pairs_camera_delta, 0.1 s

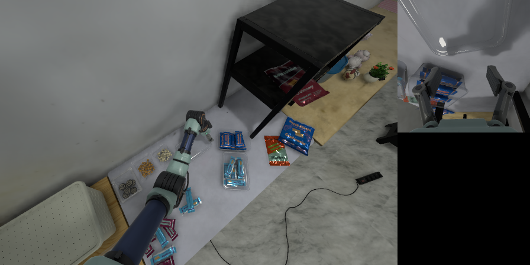R 58 12 812, 30 33 89, -42 -80 44, 80. Base. Camera 798, 0 -42 -91

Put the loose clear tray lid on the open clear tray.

position x=+1 y=+7 z=+20 rotation rx=+0.1 ry=+0.0 rz=+0.0 | base forward=+0 left=+0 turn_left=+0.0
